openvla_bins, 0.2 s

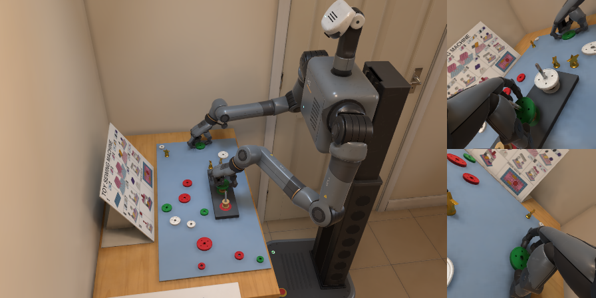R -114 -14 1891, -2 77 63, -96 16 -23, 27, tips 17 16 107, 27 77 108, 6 44 71, -13 40 63. L -4 147 1600, 0 79 62, 97 15 -19, 33, tips 17 -13 111, 27 -81 112, 6 -45 65, -13 -42 58. Base. Camera 1181, 2 -78 -63

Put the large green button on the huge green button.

128 125 125 128 128 128 32 128 128 128 128 128 128 128 128 127 128 128 127 128 131 130 128 128 128 86 127 131 128 128 125 129 128 128 128 128 128 128 128 128 128
